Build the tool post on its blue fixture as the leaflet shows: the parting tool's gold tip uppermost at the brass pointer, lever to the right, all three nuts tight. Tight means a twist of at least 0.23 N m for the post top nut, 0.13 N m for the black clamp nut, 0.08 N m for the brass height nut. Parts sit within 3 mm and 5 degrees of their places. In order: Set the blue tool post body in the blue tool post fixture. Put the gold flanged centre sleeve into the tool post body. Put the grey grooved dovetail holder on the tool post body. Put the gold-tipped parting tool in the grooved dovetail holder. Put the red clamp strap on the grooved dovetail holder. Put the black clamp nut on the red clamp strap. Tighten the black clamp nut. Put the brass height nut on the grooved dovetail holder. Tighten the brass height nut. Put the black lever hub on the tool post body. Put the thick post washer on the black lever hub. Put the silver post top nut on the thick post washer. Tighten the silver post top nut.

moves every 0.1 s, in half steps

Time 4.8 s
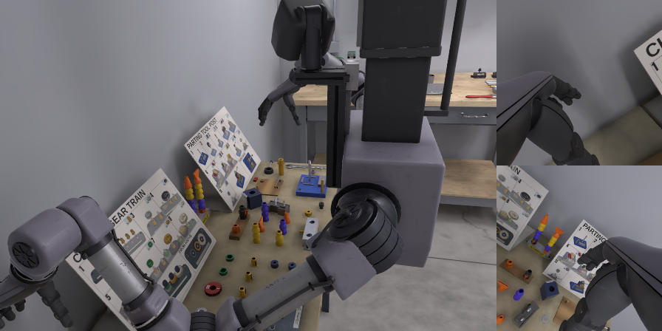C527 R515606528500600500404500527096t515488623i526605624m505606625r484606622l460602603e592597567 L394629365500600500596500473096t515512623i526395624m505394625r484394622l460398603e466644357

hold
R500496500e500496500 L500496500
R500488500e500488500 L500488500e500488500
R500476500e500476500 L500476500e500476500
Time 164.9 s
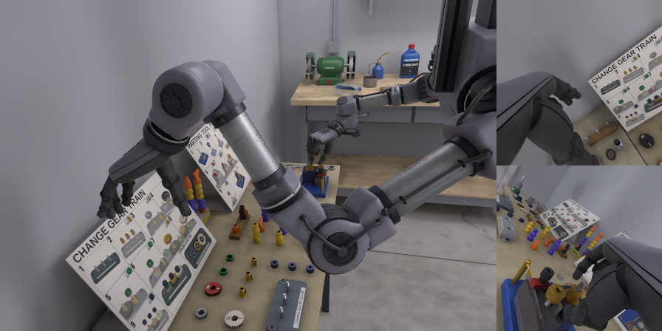C527 R550665571461588474427453451023t516520624i523573625m505543574r489540566l473537559e651600568 L453582376500600500596500473096t515512623i526395624m505394625r484394622l460398603e525597368

R493500488
R491500477
R500500474
R512500481
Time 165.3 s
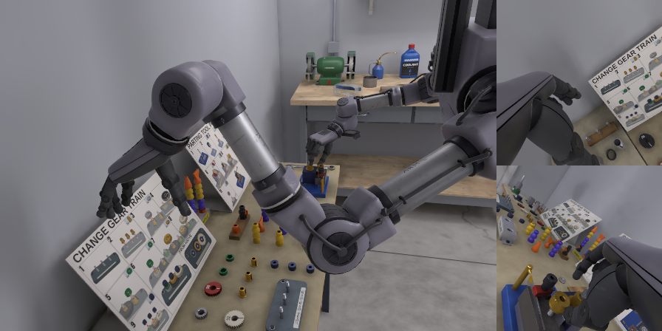C527 R550665567461588474427453451025t513519624i523573625m505543574r489540566l473537559e652600567 L453582376500600500596500473096t515512623i526395624m505394625r484394622l460398603e525597368

R518500484
R517502482
R511502479t505502500
R504502476t506504500
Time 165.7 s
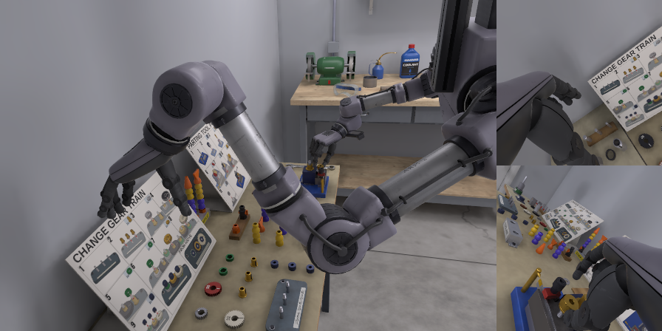C527 R553665565461589474426454450029t513514624i523573625m505543574r489540566l473537559e654596568 L453582377500600500596500473096t515512623i526395624m505394625r484394622l460398603e525597368

R497502476t506506500
R494500475t505509500
R499500475t502510500
R509500480t499510500
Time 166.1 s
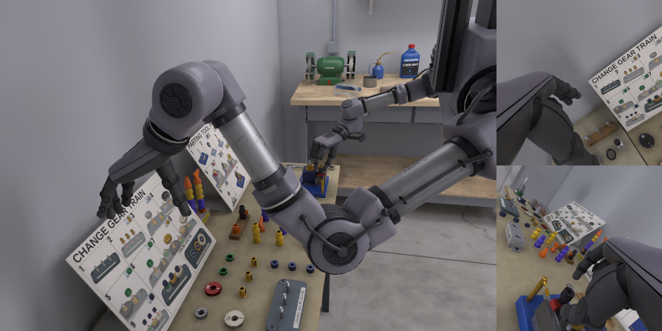C527 R553665560461588474426453451023t518521624i523573625m505543574r489540566l473537559e656596568 L453582376500600500596500473096t515512623i526395624m505394625r484394622l460398603e525597368

R522500513t498504500
R523498545t497498500
R492498559t498496500
R458500549
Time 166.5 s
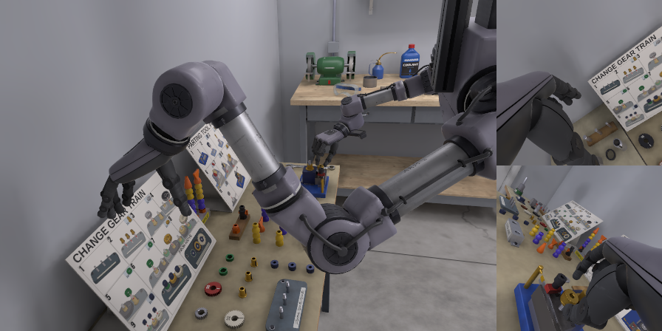C527 R554665568461588474427453451023t516520624i523573625m505543574r489540566l473537559e655594570 L453582377500600500596500473096t515512623i526395624m505394625r484394622l460398603e525597368

R456502515
R475500490
R500500481
R513502483
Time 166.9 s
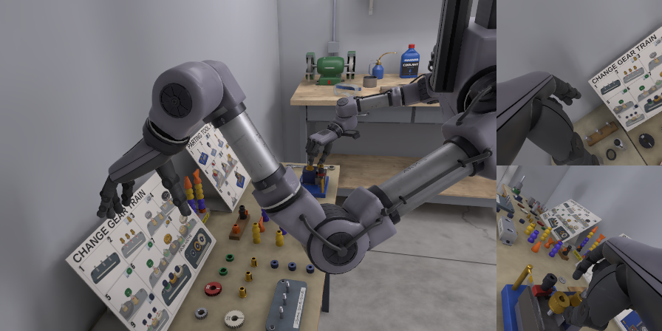C527 R549665567461588474427453451025t513519624i523573625m505543574r489540566l473537559e652601567 L453582377500600500596500473096t515512623i526395624m505394625r484394622l460398603e525597368

R517502482
R517502482
R513502478t505502500
R506502475t506505500
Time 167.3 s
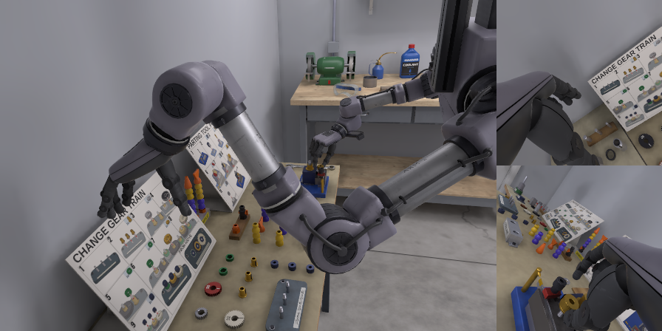C527 R553665565461589474427454450030t512514624i523573625m505543574r489540566l473537559e654597568 L453582377500600500596500473096t515512623i526395624m505394625r484394622l460398603e525597368

R497500476t506507500
R493500476t505509499
R499500475t503511499
R509500480t500511499
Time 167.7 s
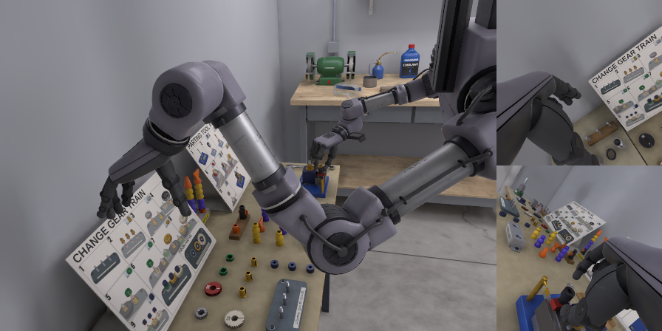C527 R553665560461588474426453451023t518521624i523573625m505543574r489540566l473537559e656596568 L453582376500600500596500473096t515512623i526395624m505394625r484394622l460398603e525597368

R522500513t499506500
R522500543t497498500
R490498557
R458500549t498496500
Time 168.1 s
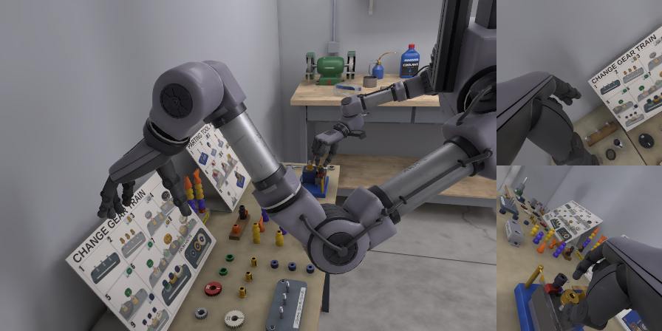C527 R553665568461588474427453451022t516521624i523573625m505543574r489540566l473537559e655594569 L453582377500600500596500473096t515512623i526395624m505394625r484394622l460398603e525597368

R457500517
R477500489
R499500479
R512502481
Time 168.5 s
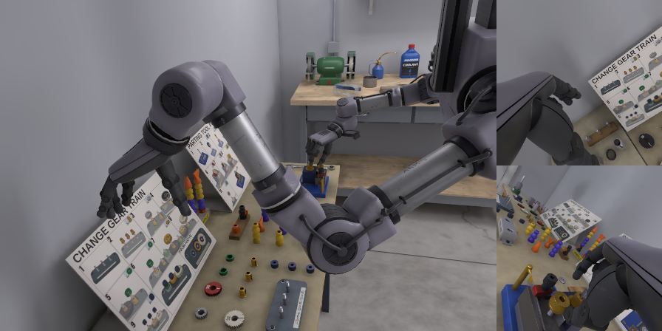C527 R549665567461588474427453451025t513519624i523573625m505543574r489540566l473537559e652601567 L453582377500600500596500473096t515512623i526395624m505394625r484394622l460398603e525597368

R518502484
R519502481t504501501
R513502478
R504502476t506504501
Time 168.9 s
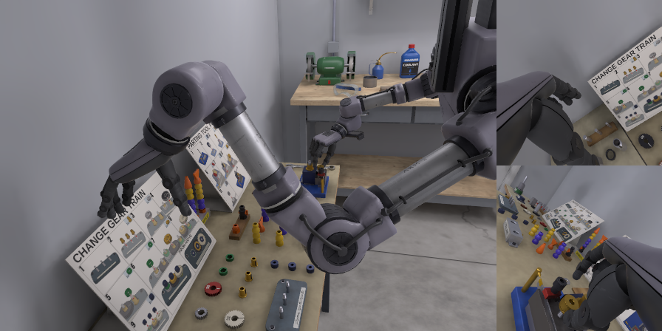C527 R553665565461589474427454450030t512513625i523573625m505543574r489540566l473537559e654597568 L453582377500600500596500473096t515512623i526395624m505394625r484394622l460398603e525597368

R497502476t506507500
R494502475t506509499
R498500473t503511499
R509500480t501511499
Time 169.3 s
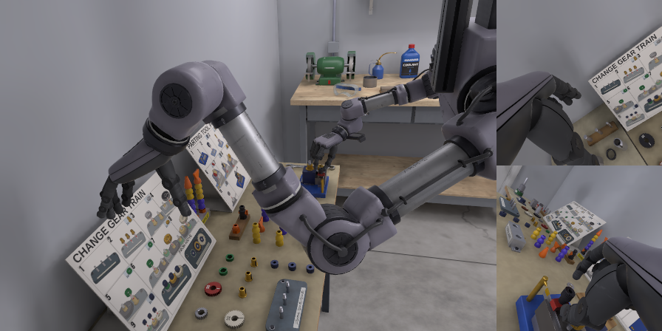C527 R552665560461588474427453451023t518521624i523573625m505543574r489540566l473537559e656596568 L453582376500600500596500473096t515512623i526395624m505394625r484394622l460398603e525597368

R522500513t498505500
R523500545t497498500
R490498557t497496500
R458500547
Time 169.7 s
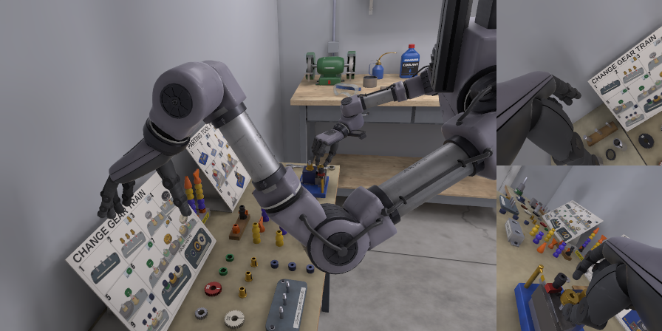C527 R553665568461588474427453451023t516520624i523573625m505543574r489540566l473537559e655594569 L453582377500600500596500473096t515512623i526395624m505394625r484394622l460398603e525597368

R456502515
R475500490
R500500481
R513500483
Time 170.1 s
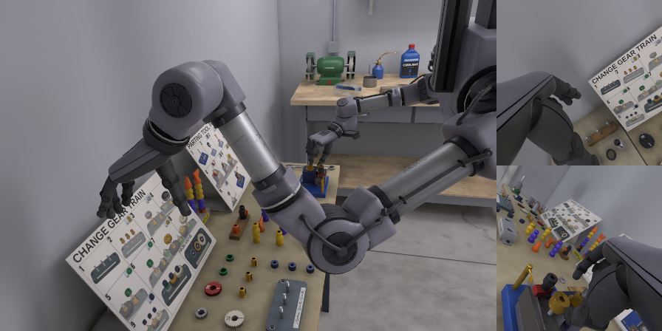C527 R549665567461588474427453451025t513519624i523573625m505543574r489540566l473537559e652601567 L453582377500600500596500473096t515512623i526395624m505394625r484394622l460398603e525597368

R518502484
R516502481
R513502478t505503500
R506502475t506505500
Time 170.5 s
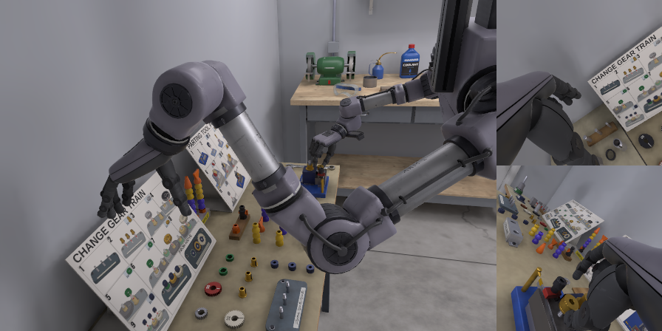C527 R553665565461589475427454450030t512514624i523573625m505543574r489540566l473537559e654597568 L453582377500600500596500473096t515512623i526395624m505394625r484394622l460398603e525597368

R497500476t507507500
R493500474t506509500
R499500475t503511500
R509500480t500511499
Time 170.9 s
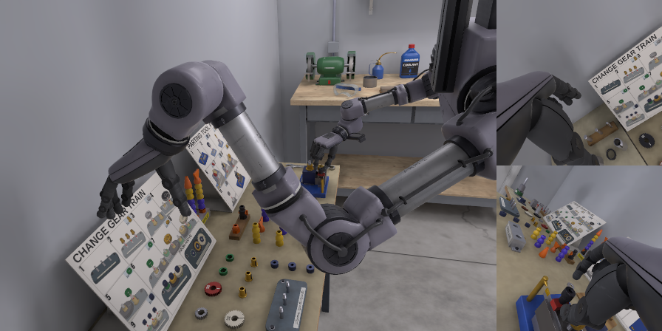C527 R553666560461588474427453451022t519521625i523573625m505543574r489540566l473537559e656596568 L453582376500600500596500473096t515512623i526395624m505394625r484394622l460398603e525597368

R522500513t498505500
R522500543t497498500
R492500559t497496500
R459500551t498496500
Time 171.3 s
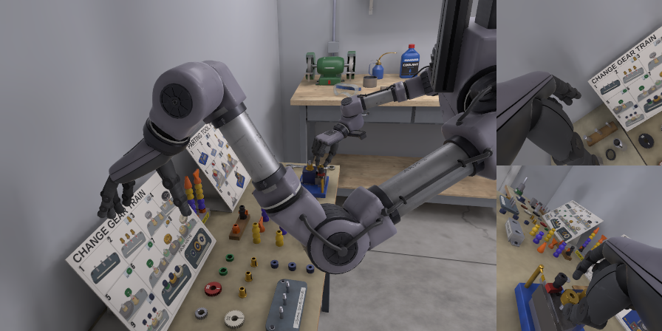C527 R553666568461588474427453451023t515521624i523573625m505543574r489540566l473537559e655594569 L453582377500600500596500473096t515512623i526395624m505394625r484394622l460398603e525597368

R458500528
hold
hold
hold
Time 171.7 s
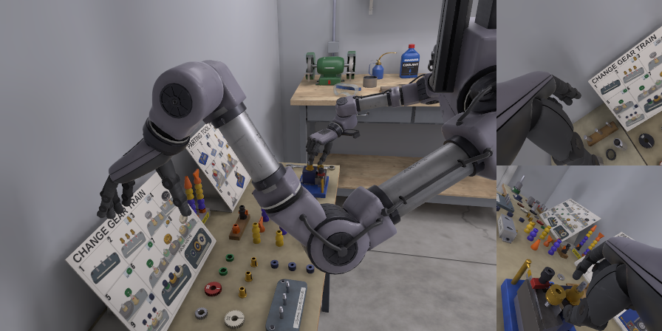C527 R550666570461588474427453451024t515519624i523573625m505543574r489540566l473537559e651601567 L453582376500600500596500473096t515512623i526395624m505394625r484394622l460398603e525597368

R495500489
R494500478
R503500477
R513500483
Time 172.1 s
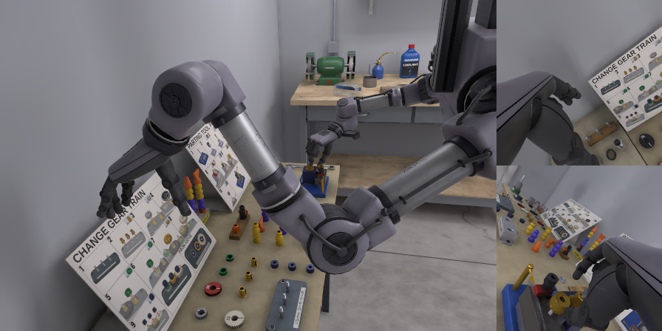C527 R549665567461588474427453451025t512518624i523573625m505543574r489540566l473537559e652601567 L453582376500600500596500473096t515512623i526395624m505394625r484394622l460398603e525597368

R517502485
R517502482t504502500
R511502479t506503500
R506502475
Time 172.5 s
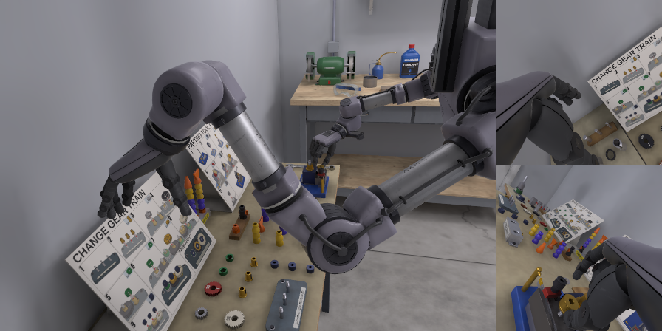C527 R553665565461589475426454450029t512514624i523573625m505543574r489540566l473537559e654597568 L453582377500600500596500473096t515512623i526395624m505394625r484394622l460398603e525597368

R496502474t507507500
R492500475t505509500
R499500475t502511499
R510500482t499510499
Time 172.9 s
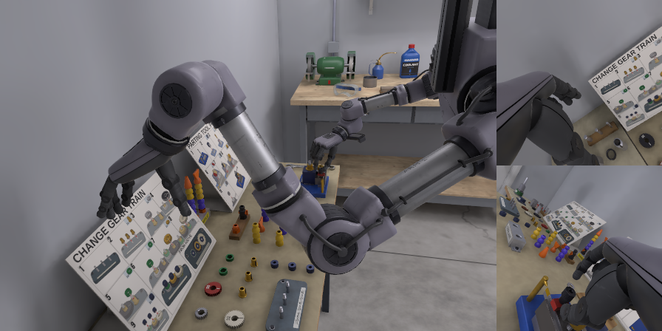C527 R553666559461588474427453451022t518521624i523573625m505543574r489540566l473537559e656597568 L453582376500600500596500473096t515512623i526395624m505394625r484394622l460398603e525597368

R523500514t498504499
R523498545t497498500
R492498559t497496500
R456500548
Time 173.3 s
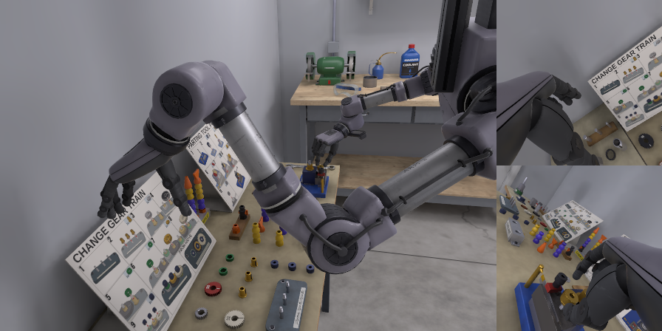C527 R554665568461588474427453451023t515521624i523573625m505543574r489540566l473537559e655594569 L453582377500600500596500473096t515512623i526395624m505394625r484394622l460398603e525597368

R456502515
R475500490
R502500480
R513502483
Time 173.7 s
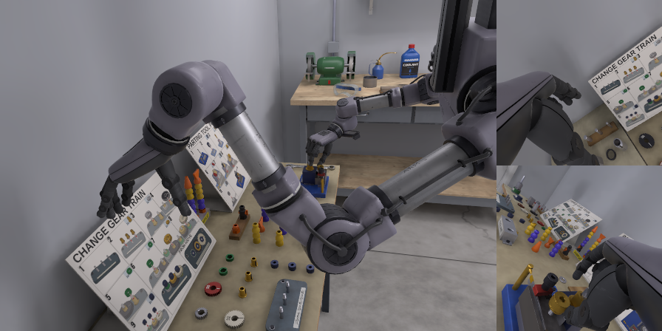C527 R549665567461588474427453451024t513519624i523573625m505543574r489540566l473537559e652601567 L453582376500600500596500473096t515512623i526395624m505394625r484394622l460398603e525597368

R518502484t502500501
R517502482t504500501
R511502479t506502501
R506502475t507504500
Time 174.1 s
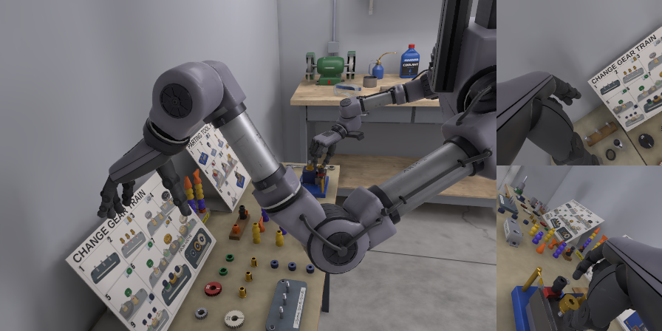C527 R552666565461589475427454450030t512514625i523573625m505543574r489540566l473537559e654597568 L453582377500600500596500473096t515512623i526395624m505394625r484394622l460398603e525597368

R497502476t507507500
R493502474t505509500
R499500475t502510499
R509498480t500510499
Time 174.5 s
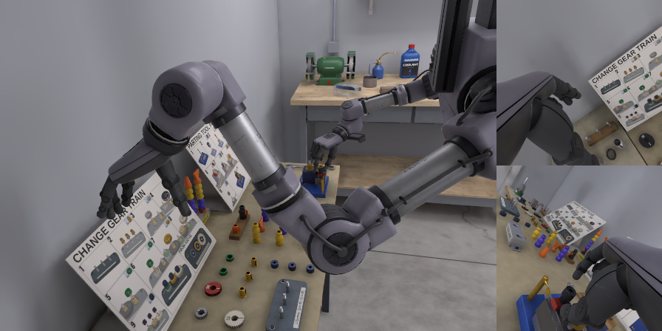C527 R553666560461588474427453451023t518521624i523573625m505543574r489540566l473537559e656597568 L453582376500600500596500473096t515512623i526395624m505394625r484394622l460398603e525597368

R522500513t498504499
R522500543t497498500
R490498557
R458498549t498497500
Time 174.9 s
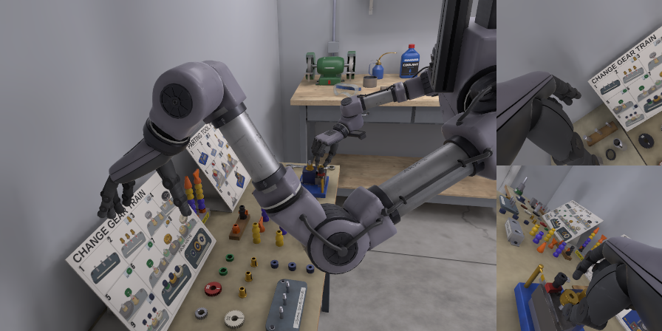C527 R553665568461588474427453451023t516521624i523573625m505543574r489540566l473537559e655595569 L453582377500600500596500473096t515512623i526395624m505394625r484394622l460398603e525597368

R456502515
R477502489
R502502480
R514500484
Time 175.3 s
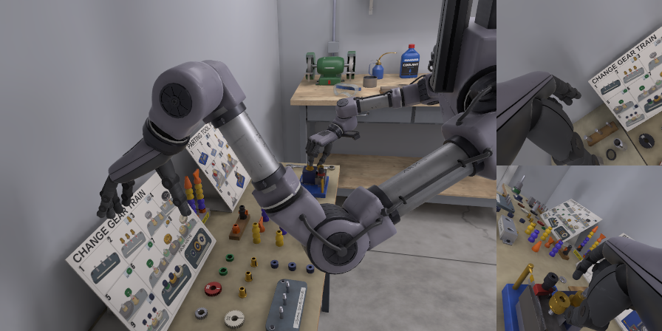C527 R549666567461588474427453451024t512519624i523573625m505543574r489540566l473537559e652601566 L453582377500600500596500473096t515512623i526395624m505394625r484394622l460398603e525597368

R518500484
R516502481t504501501
R513502478
R506502475t507504501
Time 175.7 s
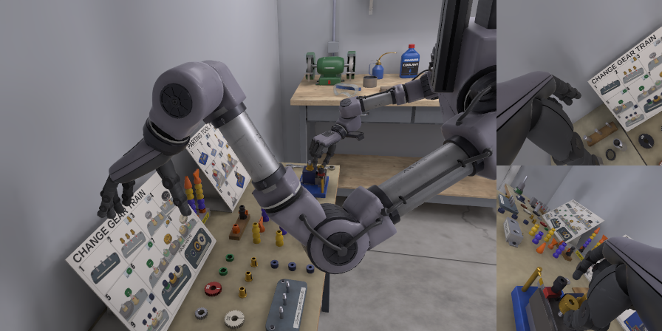C527 R553666565461589474427454450030t512513625i523573625m505543574r489540566l473537559e654597568 L453582377500600500596500473096t515512623i526395624m505394625r484394622l460398603e525597368

R497502476t507507500
R493502474t506510499
R499500475t503512499
R509498480t500511499
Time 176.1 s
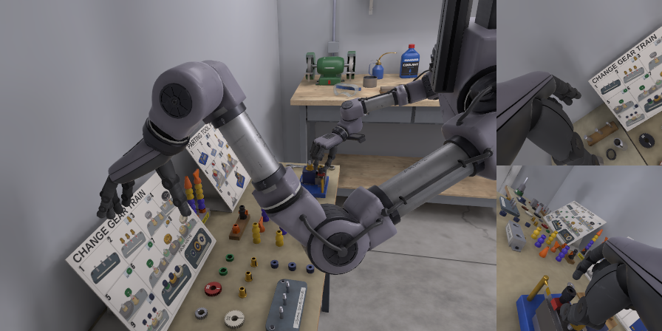C527 R552666560461588474427453451022t519521624i523573625m505543574r489540566l473537559e656597568 L453582376500600500596500473096t515512623i526395624m505394625r484394622l460398603e525597368

R523500514t498503500
R524500544t497498500
R492500559t497496500
R459500551
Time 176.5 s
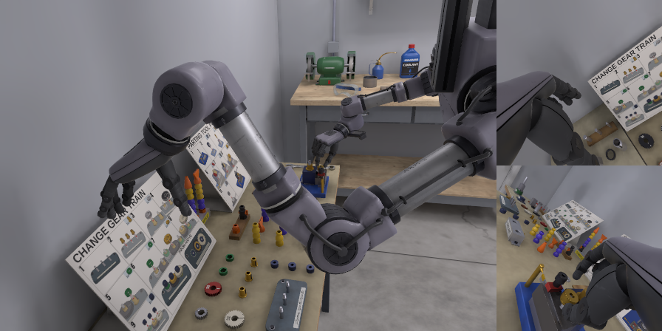C527 R553666568461588474427453451023t516521624i523573625m505543574r489540566l473537559e655595569 L453582377500600500596500473096t515512623i526395624m505394625r484394622l460398603e525597368

R459500525
R481500511
R499500503502500499500
R500500500
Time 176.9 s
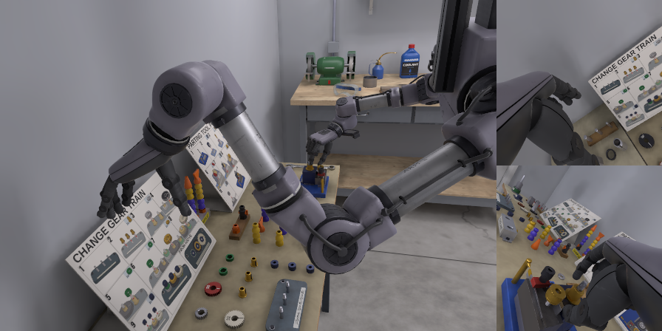C527 R550666570462588474427453450024t516520624i523573625m505543574r489540566l473537559e651601567 L453582376500600500596500473096t515512623i526395624m505394625r484394622l460398603e525597368

hold
R499500498
R495500489
R492500479
R500500477
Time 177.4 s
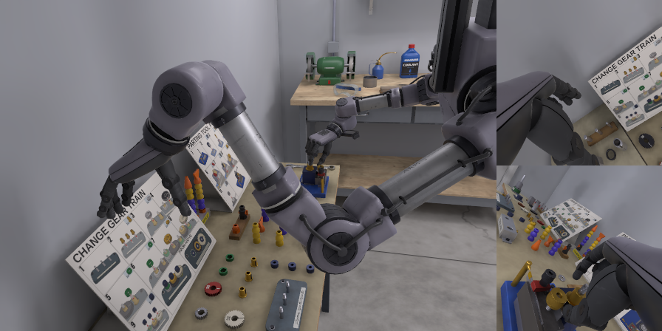C527 R549666569462589474427453450024t515520624i523573625m505543574r489540566l473537559e651602566 L453582376500600500596500473096t515512623i526395624m505394625r484394622l460398603e525597368

R513502483
R518502484
R517502482
R514502477t506501501
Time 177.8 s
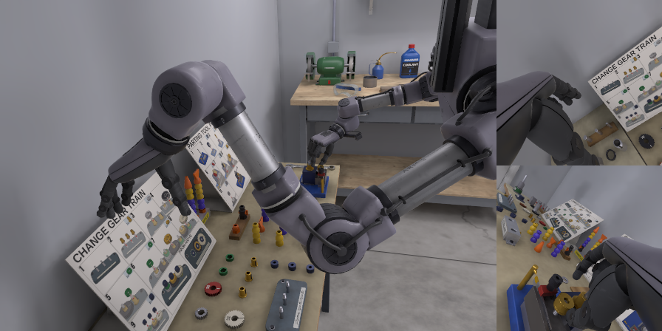C527 R551666566461589475427454450026t509517624i523573625m505543574r489540566l473537559e653599568 L452582377500600500596500473096t515512623i526395624m505394625r484394622l460398603e525597368

R509502473t508503501
R500502474t509506500
R493502474498500501500t509509500
R499502472t506512499
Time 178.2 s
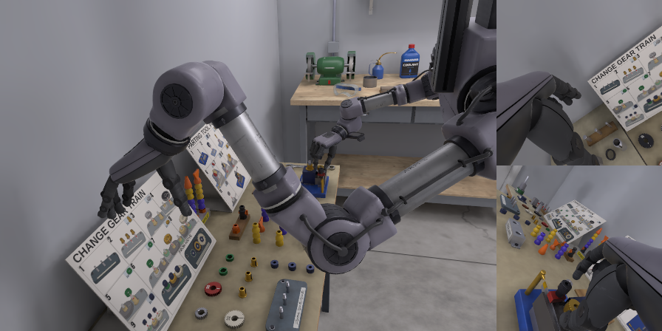C527 R552666562462589474427454450032t517511625i523573625m505543574r489540566l473537559e655598568 L453582377500600500596500473096t515512623i526395624m505394625r484394622l460398603e525597368

R509500476t503514499
R521498504498506501500t499508499
R527498528500512500500t496499500
R513498544500514500500t496496500
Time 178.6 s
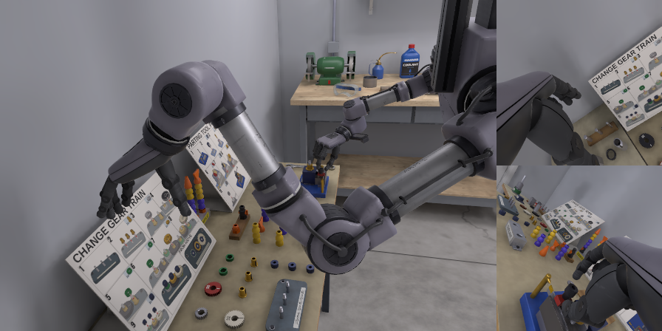C527 R556666562460588476425453453020t518524624i523573625m505543574r489540566l473537559e657591570 L453582376500600500596500473096t515512623i526395624m505394625r484394622l460398603e525597368

R494500544500512500500t497496500
R488500526498508501500
hold
hold
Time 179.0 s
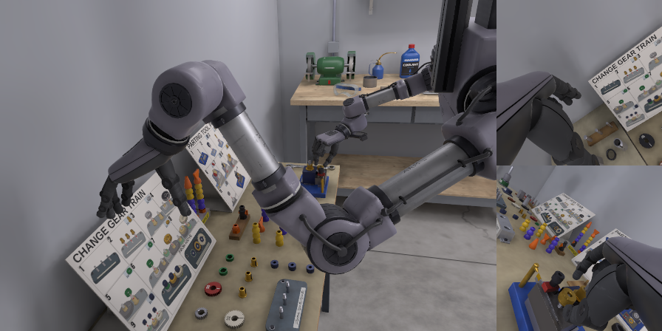C527 R554666568458588478422453458023t515520624i523573625m505543574r489540566l473537559e656591570 L453582376500600500596500473096t515512623i526395624m505394625r484394622l460398603e525597368

hold
R499502498506500487500t500501500i500499500
R495504496515498475500t500504500i500496500
R491504494518498468500t500501500i500500501
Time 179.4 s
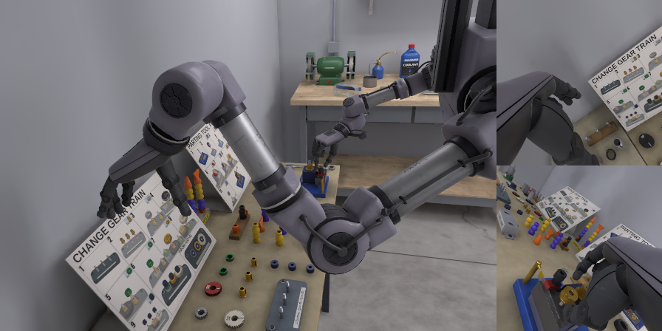C527 R555666568467593482419462456022t515521624i523572625m505543574r489540566l473537559e656590571 L453582376500600500596500473096t515512623i526395624m505394625r484394622l460398603e525597368

R491504494520498467500t500505500i500496500m500500499r500500499l500500499
R492504495522500463500t499500500i500499500m500500501r500499500l500500501
R492506498521500466500i500497499m500500501r500499500l500500501
R493506500519500470500t500504500i499494499m500500499r500500499l500500499
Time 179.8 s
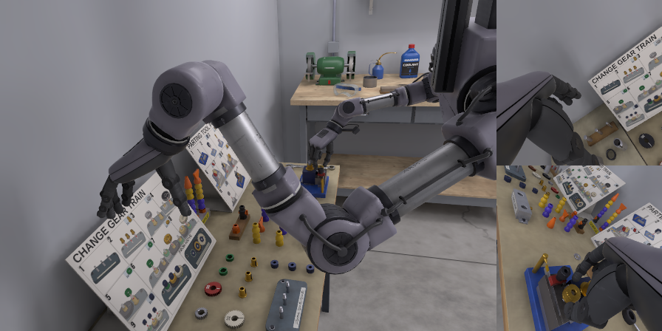C527 R554668567491599495413489451018t515523624i522569625m505543575r489539566l473537560e654601566 L453582376500600500596500473096t515512623i526395624m505394625r484394622l460398603e525597368

R496504500513500478500t500499500i500501500m500500499r500501500l500500499
Rt501504500i500497500
Rt500499500i500503500m500500501r500500501l500500501
Ri500501500
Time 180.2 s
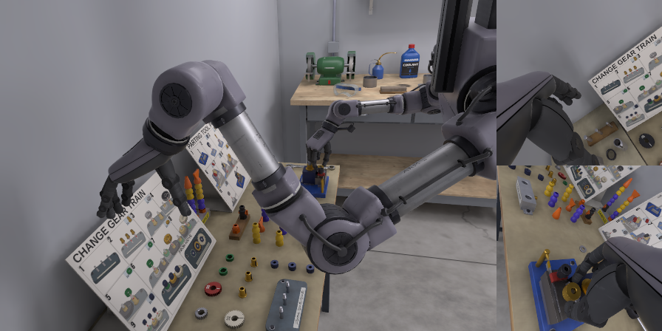C527 R554668567500600500413500451015t515525624i522567625m505543574r489540566l473537559e651608562 L453582376500600500596500473096t515512623i526395624m505394625r484394622l460398603e525597368

Rt500500501i500501500
Rt500504500i500497500
Rt500505500
R502500499t500506500i500497501
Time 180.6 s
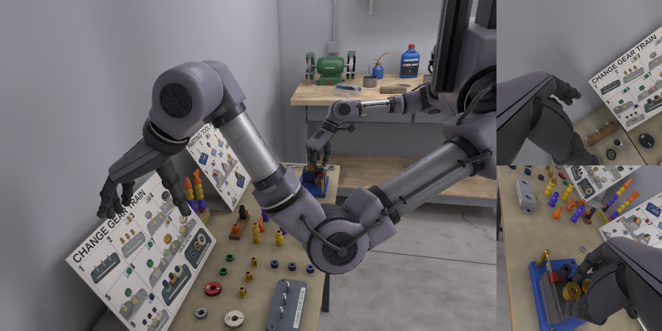C527 R554668567500600500413500451012t515528624i522566625m505543574r489540566l473537560e651608562 L453582376500600500596500473096t515512623i526395624m505394625r484394622l460398603e525597368

Rt500505500i500497501
Rt500499500i500496500
Rt501504499i500495499
Rt502517495i499484494m500500498r500500498l500500498
Rt503530489i498474488m500500497r500500497
Rt504533486i498470485m500500497r500500497l500500497
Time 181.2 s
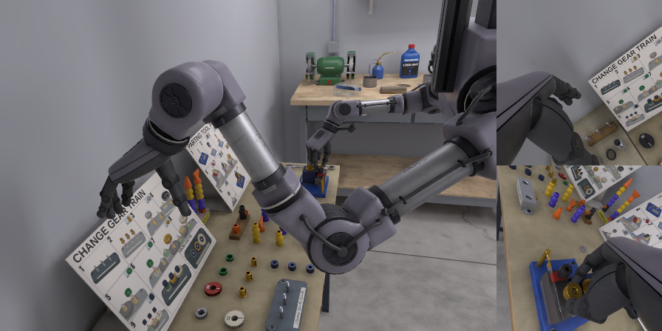C527 R554668567500600500413500451008t514530624i522563625m505543573r489540564l473537558e652608562 L453582376500600500596500473096t515512623i526395624m505394625r484394622l460398603e525597368

R501500502500512500500t505533486m500500497r500500497
R499500503501526502500m500500497r500500497l500500498
R499500503501532502500m500500497r500500497l500500498
R499498503501534502500m500500497r500500497l500500498
